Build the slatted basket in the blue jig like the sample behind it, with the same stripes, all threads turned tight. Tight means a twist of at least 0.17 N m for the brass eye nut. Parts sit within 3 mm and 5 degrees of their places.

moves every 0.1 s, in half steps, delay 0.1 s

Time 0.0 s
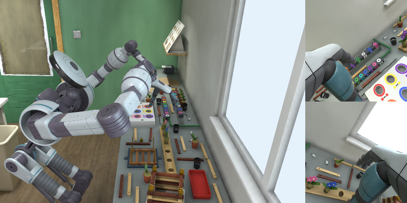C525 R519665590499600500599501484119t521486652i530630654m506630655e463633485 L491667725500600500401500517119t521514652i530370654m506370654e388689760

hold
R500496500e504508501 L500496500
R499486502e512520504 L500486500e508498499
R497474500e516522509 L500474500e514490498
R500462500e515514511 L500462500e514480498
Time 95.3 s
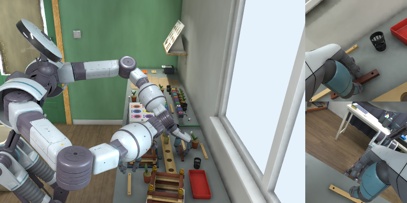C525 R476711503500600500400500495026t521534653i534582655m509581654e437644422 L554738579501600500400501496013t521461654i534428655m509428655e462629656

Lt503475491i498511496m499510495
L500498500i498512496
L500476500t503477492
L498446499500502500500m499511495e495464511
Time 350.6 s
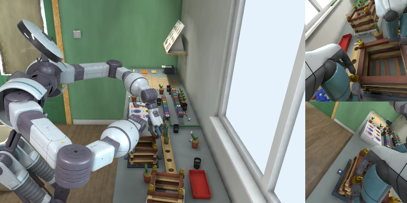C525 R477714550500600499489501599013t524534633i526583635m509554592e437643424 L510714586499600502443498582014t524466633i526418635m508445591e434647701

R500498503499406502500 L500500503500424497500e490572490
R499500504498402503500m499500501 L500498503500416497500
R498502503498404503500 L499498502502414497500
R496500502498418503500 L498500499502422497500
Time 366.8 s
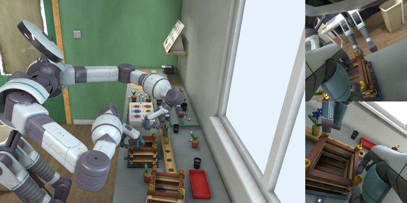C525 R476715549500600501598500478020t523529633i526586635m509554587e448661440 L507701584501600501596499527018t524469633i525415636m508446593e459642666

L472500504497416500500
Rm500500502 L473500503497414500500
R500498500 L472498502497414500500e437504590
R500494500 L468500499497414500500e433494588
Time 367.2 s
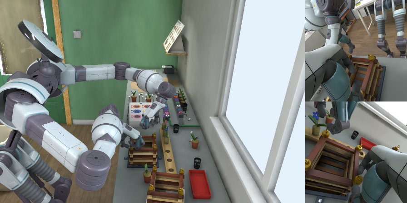C525 R476715550500600501598500478018t524531634i525585635m509555592e448661440 L502699585501600502565498576018t524469633i525415636m508446593e449644683

R500476500e506482502 L470500500497414500500e433488582
R500454500e508470499 L469502502496416499500e436484574
R504434501500490500500 L473498503496422499500e441478564
R507426500499480502500 L474498501497428498500
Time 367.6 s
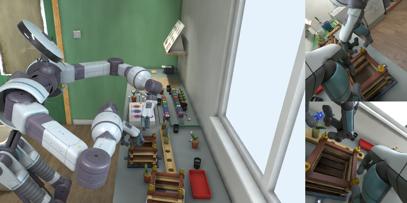C525 R476710550500600501598500478018t524531634i525585635m509554593e449657440 L495699585500600502507498600018t524469633i525415636m508446593e436641700

R511440498499470502500 L476500499498432499500
R516470499500456500500 L477500498498436499500
R518494499500444500500e457480447 L478502499498438499500e479474519
R520500500501440498500e453480446 L478500499498438499500e487476511
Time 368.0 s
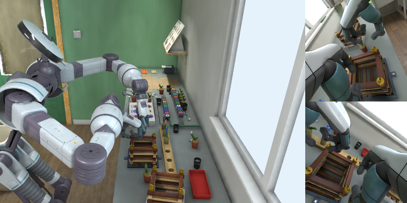C525 R478698550499600500600501500018t524531634i525585635m509554593e446650434 L490699585500600501458499591018t524469633i525415636m508446593e427636708

R522500501503438500500e453484449 L477500501500438500500
R522502501502436501500e459490458 L477502501500434500500
R524502501502430501500e462488460 L477500501501428498500
R527502500503424500500e471480472 L476500499501422498500
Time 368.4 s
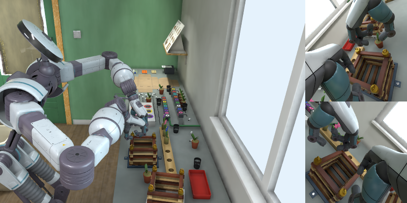C525 R482698550499600499589501545018t524531634i525585635m509554593e438646425 L485699585500600500421500561018t524469633i525415636m508446593e426634709

R527502500504426501500e484458481 L476500499501424498500
R524502501504432501500e499438494 L477500498503430500500
R524500501502434501500e509454504 L478506499503434500500
R524502501502434501500 L477516501502436501500
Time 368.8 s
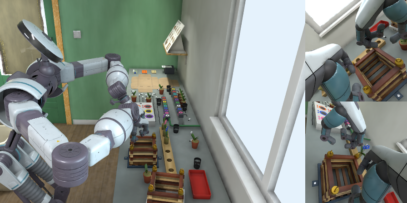C525 R487698551500600500554500584018t524531634i525585635m509554593e435637421 L480699585501600499401501511018t524469633i525415636m508446593e433636702

R523504502502434501500 L480526500502440501500
R524504501502432501500 L488552499503462502500
R526502502499426502500 L496576499504484501500e517544473
R525502503499422502500 L499568502e507534488
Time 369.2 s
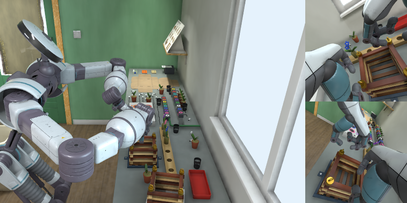C525 R492698551500600500507500600018t524531634i525585635m509554593e440638426 L476705585501600499404501472018t524469633i525415636m508446593e442642692

R525500506499420502500 L499540502e502520494
R525502503499418502500 L497518500e501508496
R526502502497418500500
R528504503497418500500e560502591
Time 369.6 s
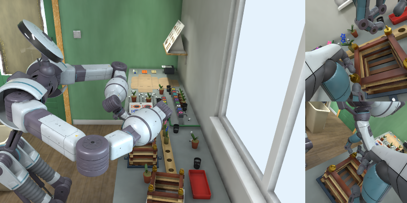C525 R497698551499600501450499587018t524531634i525585635m509554593e451643439 L476715585501600501405501470018t524469633i525415636m508446593e443647690

R528502503497416500500e558494594
R528502503496416499500e552490595
R526502504496418499500e546490593
R525512503496422499500e539480586
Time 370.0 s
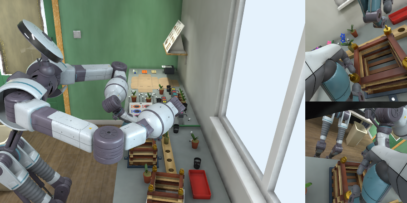C525 R503698552499600502409498542018t524531634i525585635m509554593e462643458 L476715585501600501405501470018t524469633i525415635m508446593e443647690

R522530501494428498500e533460576
R516556499494452498500e523462557
R508578499497480498500e510496530
R502572497e505520514
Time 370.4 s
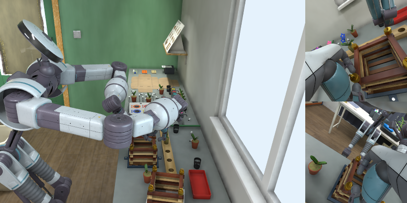C525 R508704553499600501400499495018t524531634i525585635m509554593e468637473 L476715585501600501405501470018t524469633i525415635m508446593e443647690

R501542496
R501516498498500499500
hold
hold
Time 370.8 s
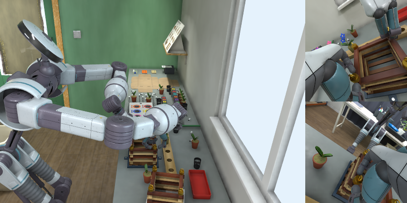C525 R508715552499600500400499493018t524531634i525585635m509554593e469640474 L476715585501600501405501470018t524469633i525415635m508446593e443647690

hold
R498500499500504500500t500501500i500499500 L503500500499504502500t500499500i500501499
R498500499500510500500t500504500i500496500 L504498498499510502500t500496500i501505500
R500500500500520500500t500505499i500495500 L503498500500520500500t500495500
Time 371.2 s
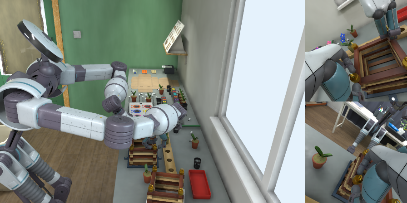C525 R508715552499600500400499494018t524531634i525585635m509554593e469640474 L476715585500600500404500471017t524468633i525415635m508446593e443647691

R502500501500532500500i500495500 L501498498500532500500i501505500
R501500498500562500500t500502500i500495500e483504453 L501500498500560500500t500502500i501505500e455476554
R503500500501590498500t500498500i500498500 L503500500500588500500t500501499i500501499
R502498497501600498500t501501499i501497498m500500499e460504409 L502498501497596500500t500495497i500505497m500500497e428464574
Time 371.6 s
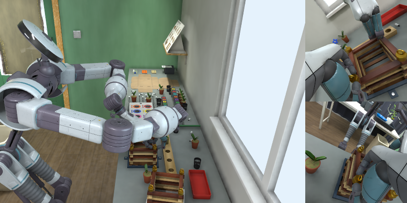C525 R508715553499600499402499521010t524536633i526579635m509554593e467642469 L477715584500600501400500497011t524465633i527422635m508446593e438644697

R502498497503600500500t501507497i501492496m500500496 L500498500497592500500t501486495i502512494m500501496
R502498497503598500500t502516494i503485493e448494405 L501498498497584500500t502483494i503515493
R502498497503596500500t502516493i503485493m500500496 L501500498496576502500m500500496
R502498497504592498500t502517493i503485493m500500496e449478421 L501500498496570502500t501484494i503516493m500500496e489458512
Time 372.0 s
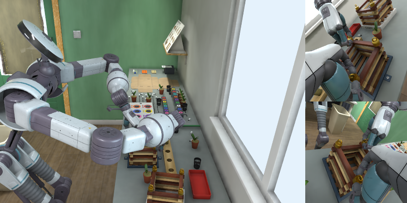C525 R508715552499600498441501581008t524537632i527576634m509554589e458642450 L477715584500600502420499560007t525462632i527424634m509447589e426637708

R501498496504586498500m500500496 L500500500499562502500m500500496e503448500
R501498496504578498500m500500496 L500500500499558502500m500500496
R500500497501570498500t502515494m500500496 L500500500500558503500t501486494i502515493m500500496
R500500497501562498500t502513494i502485493m500500496e479454475 L502502501500558503500t501487494i501514493m500500496
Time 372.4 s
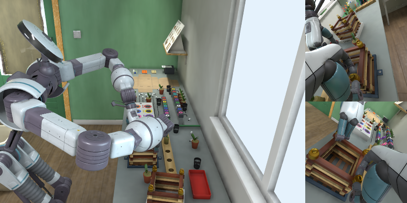C525 R509715552499600500501500600007t524538632i527576635m509554585e449636437 L477714584501600501457500590006t525462633i528424635m509447584e426629709

R498498499501558498500t502512495i502487494m500500496 L501502498500560503500t501489495i501513494m500499497e519536484
R498498499500556500500m500501497e488462489 L500500497499564502500i501512494e520562483
R498500499498554499500t501511495i502488494e489502487 L498500499499570502500t501490496i502511495m500498498
R497500498498556499500t501510496m500501499e486544482 L498500499502580501500
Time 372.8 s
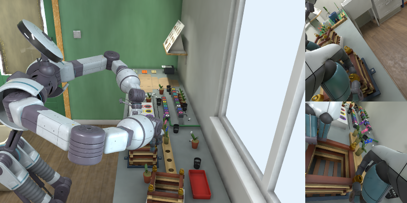C525 R509715552499600500544500590007t524538633i527576635m509555580e446627433 L477714584501600500500500600007t525462633i526424635m509446580e429634706

R497502498500562500500i501489495e489560487 L500500497502588501500i502511495
R497502498500570500500e494572495 L500500497502594501500t500491496
R498500499498578499500t501509496e503580510 L497500498503598502500
R498500499500576497500i502489495 L497500498503590502500i502510495
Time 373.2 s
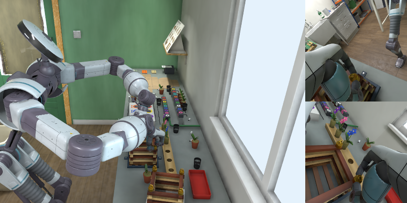C525 R509715551498600501579501561008t524538633i526577635m509556579e444638430 L477714583501600499559500581008t525462633i526424635m509444579e440640696

R498500499500566497500 L498500499502572501500
R497500500497546498500i502490495 L497500500503546500500t501492497
R499498502497522500500 L499500502503522500500
hold
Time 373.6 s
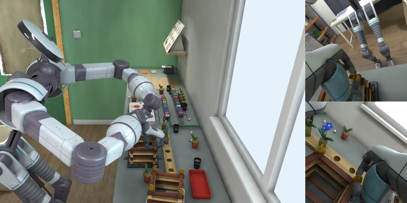C525 R509715551500600501598500518008t524538633i527576635m509556579e447648435 L477715583500600499591500541008t525462633i527424635m509444579e449642684

R500500500498500499500 L500500500
hold
hold
R500498500500494500500t501504499i501495498 L500500500501494498500t500495499i501505498
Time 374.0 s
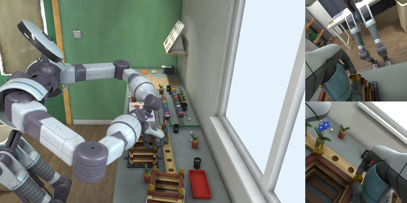C525 R509715551500600500599500516008t524538633i527576635m509556579e448648436 L477715583500600500593500538008t525462633i527424635m509444579e450642682

R500498500499484502500t500500501i500499500 L500500500501484498500t500501500i500501500e492490514
R500500503499458502500t500499500i500501500e485484479 L502500501500454500500i500499500
R500500503500430500500 L503500502500422500500
R502500501502418501500t500499499i500501499 L502500504500406500500t500501500i500499500e439498577
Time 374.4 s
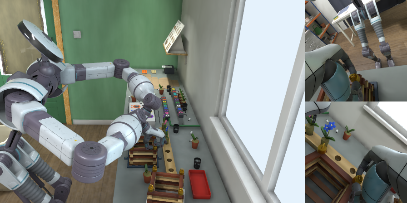C525 R509715551500600499595501531010t525536633i526577635m509556579e446646434 L477715583500600501585499552010t524464633i527423635m509444579e448640686

R500500500502420501500i500501500e489456482 L500500503498400499500i499499500
R502498501502428501500t500496500i500503500e502432497 L502498501497404500500t500504500i499497500e436482570
R503498500502436501500t500497500e510434507 L500500503497414500500
R504496501502442501500t500499500 L500498503497422498500t500502500m500500501
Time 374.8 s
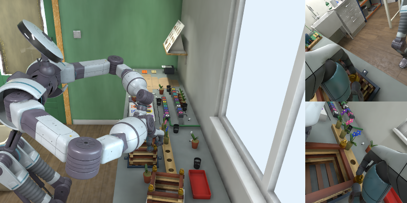C525 R508715551500600499563501577012t525535633i526579635m509556579e444637430 L477715583500600502531498595012t524465633i526421635m509444579e435638700

R501502498502444501500i499502500m500499506 L499500502497430498500t500499500i500498500m500501507
R502502501502442501500m500500507 L500498500498438499500m500500507e472476524
R502500501500440503500t500501501m500500507 L499500502498442499500m500500507
R500502503500432503500m500500507 L499500502498444499500m500500507e479502519
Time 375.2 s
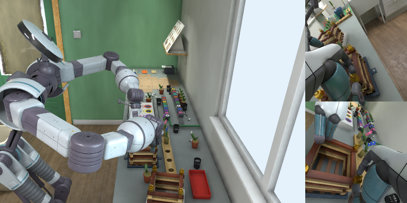C525 R509714552500600500525500597014t525533633i526582635m509555584e446635432 L477715584499600501479499598015t524466633i526418635m509445584e428633708

R498502503499426502500m500499506e533532544 L498500503500444500500m500501506
R499502504499420502500m500499505 L500500503501440498500m500501505
R500498503499414502500e546518569 L502498501500436497500
R496504502499408502500 L499502502500430497500m500500501
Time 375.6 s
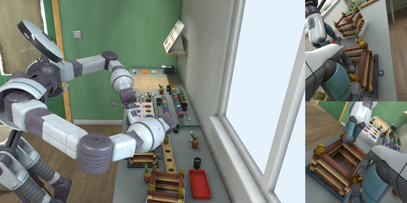C525 R509714552501600501472500596014t524534633i526582635m509554591e452642441 L477714584499600501441499580014t524466633i526418635m509446592e425634710

R499500502497406500500e552504588 L499500502501424498500
R499500502496404502500 L499500502501416498500
R499500502494402501500e546492596 L497500500501406498500
R497502500496400499500 L496502499503402500500
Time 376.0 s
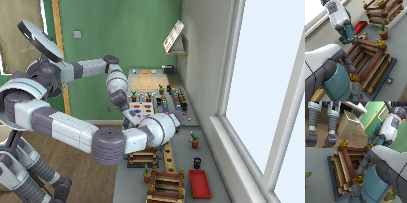C525 R508714552500600502417499556013t524534634i526582635m509554592e462645458 L477714585499600500407500537014t524466633i526418635m509446593e428642707

R497498500496414499500e530484574 L498500499503414500500e569530422
R498500499494436501500 L497500498503434500500
R498498499496464499500 L496500499506462499500
hold
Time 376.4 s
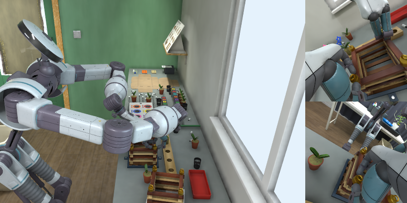C525 R508714552499600502400499498013t524534634i526582635m509554592e468643472 L477714585500600498403500476014t524466633i526418635m509446593e440649693

R501500498
R501500498497500500500 L500500500
hold
Rt500501500i500499500 Lt500499500i500501500
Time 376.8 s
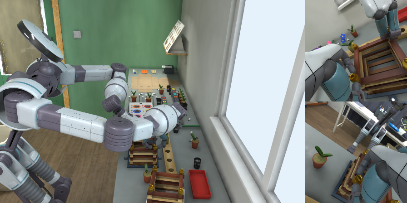C525 R508714552499600500400499492013t524534634i526582635m509554592e468643474 L476714585501600500405501470014t524466633i526418635m509446593e442650691

R500502500500504500500t500505500i501495500 L500500500500504500500t500495500i500505500
R500502500500510500500 L500500500500510500500
R500502500500518500500t500501500i501495500 L502500501500518500500t500501500i501505500
R500500500500530500500t500502498i500498498e494500481 L503500500500530500500t500499499i500502499m500500499e480482530
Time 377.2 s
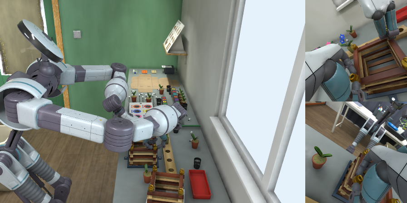C525 R508715552499600500400499496009t524537634i526579635m509554592e468643473 L476714585500600501404501473010t524464633i526421635m509446593e442650691

R500500500500558500500t501509496i501492496m500500497 L503500500499558502500t501492496i502507496m500500497
R503500500500588500500t502516493i502487493m500499496e472506430 L503500500499586502500t501484493i502512493m500501496e435464576
R503500500500600500500t502516493m500500496 L502498501497596500500t501484493i502513493m500500496
R501498498501600498500t503517493i503485493m500500496e454502407 L502496501497592500500t501482494i502514494m500500496
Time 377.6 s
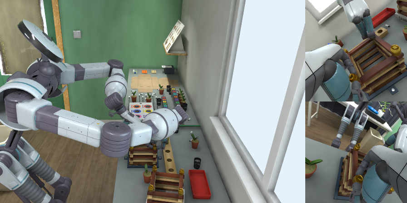C525 R508715552499600499407500536007t524538632i527576634m509554590e465644465 L477715585500600502401499514007t525463632i527424634m509446590e434645701

R501498498503598500500m500500496 L502498501497584500500t501483493m500500496
R502498497504596498500m500500496e447490409 L503498500497576500500i503515493m500500496
R501498496502590497500t502516493i502486493m500500496 L503498500496570502500t501485493i503514493m500500496e488458513
R500498497502584497500t502515494i502487494m500500496 L503498500498564503500t500486494i502513494m500500496e503450500
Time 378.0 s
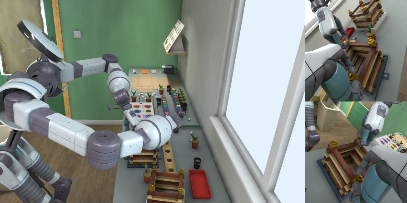C525 R509715552499600499454501589006t524538633i527576634m509554585e456643447 L477715584501600502428499569007t525462633i526424635m509446585e425638710

R500500497503580500500t502514494m500500496 L503498500499560502500t500487494i502512494m500500496
R501498498501572498500i502488494m500501497 L503498500499558502500t500488495i502512495m500499497
R498500499501564498500t503513495i502488495e475462467 L503500500499558502500i502511495
R500498500502560497500t502512495i501489495m500502499 L503498500499562502500t500489495i502510495m500498499e520526483
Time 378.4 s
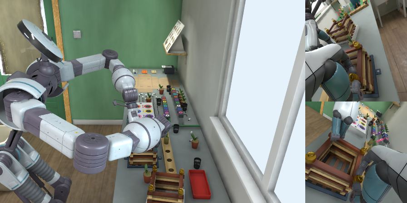C525 R509715552498600499511501599006t524538633i527576635m509554580e448638435 L477715584501600501465500594007t525462633i527424635m509446580e426631709

R500498497501558498500i502490495 L502498497500568503500t500490496m500499499e523566479
R498500499498558499500t502511495e486502485 L501498498500574503500e528578471
R498500499498560499500i502490496e485550484 L501500498500582500500
R498500499500564497500e487568488 L500500497500592500500
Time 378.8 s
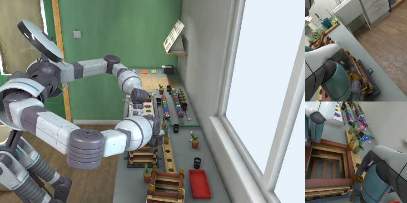C525 R509715551498600500553501585007t523538633i527577635m509556579e445632431 L477714584500600500514499599007t525461633i527423635m509444579e430642705

R498500499500572497500e494576501 L500498497502596501500
R498500499498580499500e504578515 L500498497502598501500
R498500499498576499500 L500498497502588501500
R498500499498566496500 L500498497503570502500
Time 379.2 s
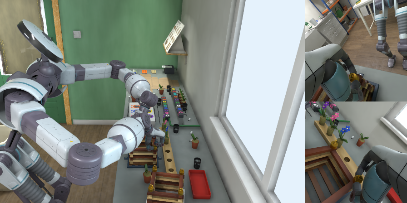C525 R509715551498600500588501547007t524538633i527577635m509556579e444648431 L477715583501600499574500568007t525461633i527423635m509444579e442646692

R500500500498544496500t502510496i501491496 L500498497503544502500
L501498498503520500500
R500498500497504500500
L500498500
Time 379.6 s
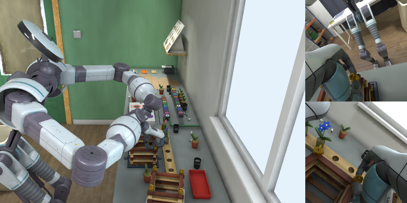C525 R509715551500600501599500516007t524538633i526577635m509556579e446653435 L477715583500600500592500538007t525461633i527423635m509444579e449647683

R500500500t502509496 Li501510496
R500500500500496500500t501504498i501496498 L500498500500498500500t500495498i501505498
R500500500500492500500t500501500i500500501 L501498498500492500500t500501500i501500500
R500500500500470500500t500499500i500501500e489486482 L503498500500468500500i500499500e484496525
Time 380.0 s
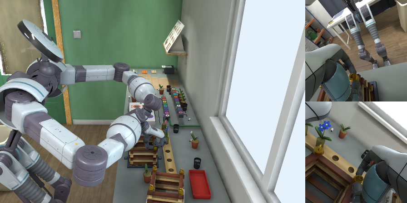C525 R509715551500600500599500517008t524538633i526577635m509556579e447652436 L477715583500600500592500539008t525461633i526423635m509444579e449647683

R502500501500440500500 L502498501500434500500t500501500
R502500501502422501500i500501499 L500498503500412500500i500499500e445496571
R502498501502422501500t500499500i500501500 L502500504500408500500t500502500
R502498501502428501500t500496501i500503500e494462488 L503500502498408499500t500503500i500497499e439486570
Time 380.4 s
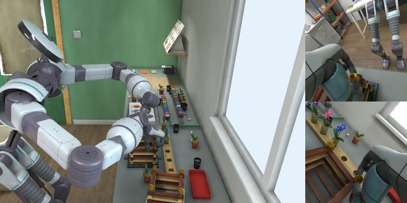C525 R509715551500600499585501552010t524536633i526579635m509556579e443649431 L477714583500600501569499573010t525463633i527421635m509444579e442646692

R503498500502434501500t500496500 L500500503498412499500
R504498501502438501500t500499500i499503500m500500501 L500498503498418499500t500501500
R500502503502438501500m500499506 L499500502497422498500m500501506e453480545
R500500503502438501500m500500507 L499500502497428498500i499500501m500500507
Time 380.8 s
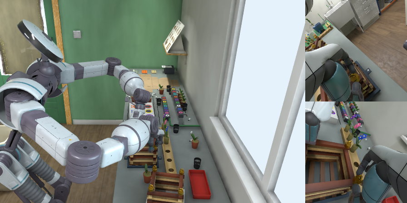C525 R509715551500600499550501587015t524533633i526582635m509556579e443644430 L478714584500600502512498599014t525466633i527418634m509444579e431643704

R500500500500436503500m500500507e523504527 L499498502497434498500m500500507
R499502502500430503500m500500507 L496502502498438499500t499500500m500500507e475506521
R502498504499422502500m500499506 L498502503500438500500m500501506
R499500504499416502500m500499505e542524561 L500502503498436499500m500501505
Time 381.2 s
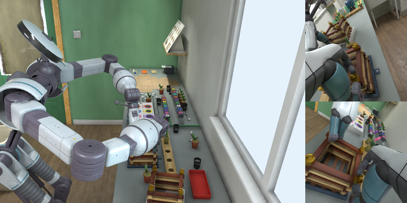C525 R509715552500600500504500600014t524534633i526583635m509555588e447645435 L477714584500600501462499593014t525466633i526418635m509445587e424640710

R499498504499410502500 L502498501500432497500
R498500503499408502500e551508579 L499498502500428497500
R499502502498406503500 L496502502501422498500m500500501
R499500502496406502500e552494592 L497500500501416498500
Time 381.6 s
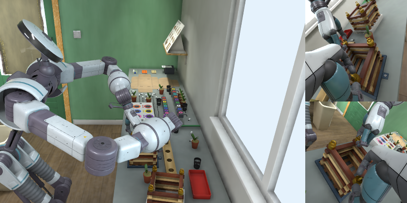C525 R508715552500600501443499582014t524534633i526583635m509554593e456650448 L477714585499600500423499563013t524466633i526418635m509446592e423645710

R499500502496400502500 L498500499501406498500
R499500502496398499500e543484593 L497502500503400500500e571538423
R497502500496412499500 L496502499503412500500
R498498499496436499500e522472551 L497498498504434498500
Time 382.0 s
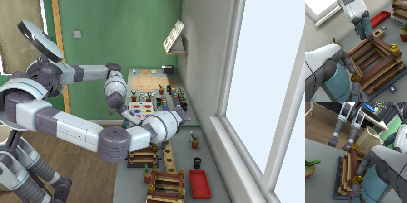C525 R508715553500600502403499523014t524534633i526583635m509554593e465649467 L477714585499600499400499501013t524466633i526418635m509446593e433654700

R498500499494464501500 L497500498504464498500
R500496500 Lt501500500
R500500500497498500500
L500502500502500501500
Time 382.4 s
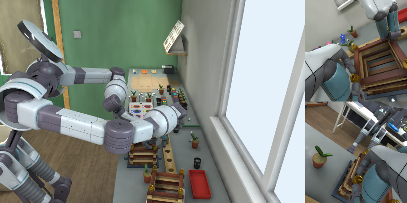C525 R508715552499600500400499492014t524534633i526583635m509554593e468645474 L477714585501600500404501470014t524466633i526418635m509446593e440658692

R500500500
Rt500501500i500498500 L500500500t500498500i500501500
R500500500500504500500t500505500i501495500 L500500500502504501500t500495500i501505500
R500500500500510500500 L498502499502510501500t499500500
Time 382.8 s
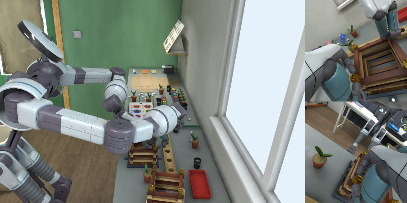C525 R508715552499600500400499492014t524534633i526582635m509554593e468645474 L477714585500600500404500470013t524466633i526418635m509446593e440658691

R501500498500518500500t500499500i500498500e495498486 L500502500500518500500t500500499i500501499
R501500498501530498500t500502498i500498498m500500499 L500500500500528500500t500495497i500504497m500500498e482482524
R501500498501558498500t501509496i501492496m500500496 L500500500500556500500t502487495i502510495m500501496
R501500498500588500500t502515493i503486493e470512429 L503500500500584500500t502483493i503514493e438462574
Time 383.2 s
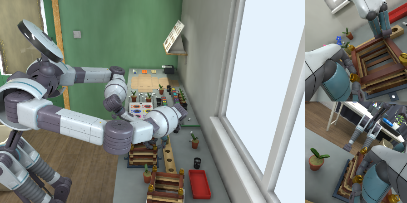C525 R508715552500600500400500506010t524536633i526578635m509554593e467645472 L477715585500600501401500483010t524464633i526422634m509446592e438656694

R501500498500602500500t502515493m500500496 L503498500497596500500m500500496
R501500498503602500500t503517493i503485493m500500496e452504406 L501498498496594502500t501483494i502514494m500500496e440460562
R502500497504600498500m500500496 L501498498496586502500m500500496
R502500497504598498500m500500496e446492408 L501500498497580500500i502515493m500500496
